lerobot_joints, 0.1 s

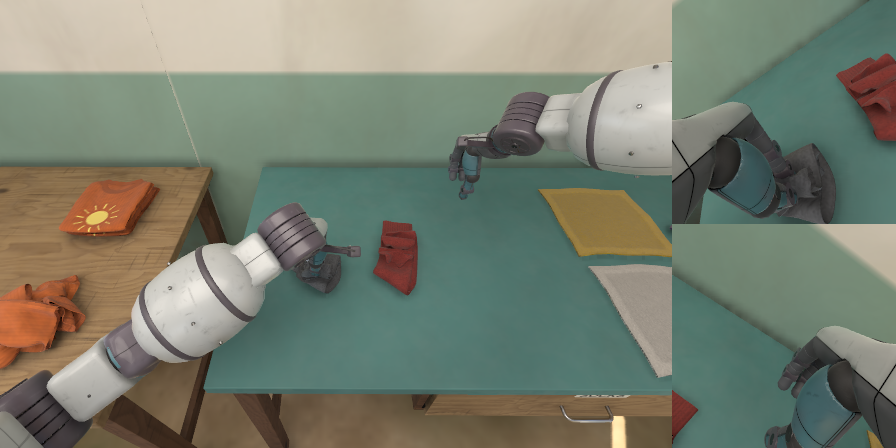R joints 124 50 -124 94 61 -41 63, 830 -306 948, 0 0 -100, 100 -1 0, 49, tips 21 23 153, 30 93 155, 5 93 154. L joints 53 29 -49 116 14 -90 54, 651 46 855, 0 0 -100, -100 0 0, 0, tips 21 -43 155, 31 -61 154, 6 -62 155. Torso joints 492. Base. Head 0 46. Camera 189 0 1459, 70 0 -72, 0 -100 0
{"right_j1.pos": 123.9, "right_j2.pos": 49.9, "right_j3.pos": -124.2, "right_j4.pos": 93.9, "right_j5.pos": 60.6, "right_j6.pos": -41.2, "right_j7.pos": 63.5, "right_grip.pos": 42, "right_thumb_x.pos": 21.4, "right_thumb_y.pos": 23.2, "right_thumb_z.pos": 153.0, "right_index_x.pos": 29.8, "right_index_y.pos": 92.9, "right_index_z.pos": 154.8, "right_middle_x.pos": 5.5, "right_middle_y.pos": 93.1, "right_middle_z.pos": 154.4, "left_j1.pos": 53.1, "left_j2.pos": 29.2, "left_j3.pos": -49.3, "left_j4.pos": 116.3, "left_j5.pos": 14.4, "left_j6.pos": -89.7, "left_j7.pos": 54.0, "left_grip.pos": 0, "left_thumb_x.pos": 21.3, "left_thumb_y.pos": -42.8, "left_thumb_z.pos": 154.6, "left_index_x.pos": 31.0, "left_index_y.pos": -61.3, "left_index_z.pos": 154.5, "left_middle_x.pos": 5.9, "left_middle_y.pos": -62.1, "left_middle_z.pos": 154.7, "t1.pos": 491.9, "forward.pos": 0.0, "left.pos": 0.0, "turn_left.pos": 0.0, "pan.pos": 0.1, "tilt.pos": 45.7}

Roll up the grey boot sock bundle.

{"right_j1.pos": 123.9, "right_j2.pos": 49.9, "right_j3.pos": -124.2, "right_j4.pos": 93.9, "right_j5.pos": 60.6, "right_j6.pos": -41.2, "right_j7.pos": 63.5, "right_grip.pos": 42, "right_thumb_x.pos": 21.5, "right_thumb_y.pos": 23.1, "right_thumb_z.pos": 153.0, "right_index_x.pos": 29.7, "right_index_y.pos": 92.7, "right_index_z.pos": 154.8, "right_middle_x.pos": 5.5, "right_middle_y.pos": 92.8, "right_middle_z.pos": 154.3, "left_j1.pos": 53.0, "left_j2.pos": 29.2, "left_j3.pos": -49.3, "left_j4.pos": 116.3, "left_j5.pos": 14.4, "left_j6.pos": -89.7, "left_j7.pos": 54.0, "left_grip.pos": 0, "left_thumb_x.pos": 23.1, "left_thumb_y.pos": -67.6, "left_thumb_z.pos": 146.5, "left_index_x.pos": 29.1, "left_index_y.pos": -48.4, "left_index_z.pos": 149.6, "left_middle_x.pos": 6.6, "left_middle_y.pos": -54.7, "left_middle_z.pos": 150.7, "t1.pos": 491.8, "forward.pos": 0.0, "left.pos": 0.0, "turn_left.pos": 0.0, "pan.pos": 0.1, "tilt.pos": 45.7}
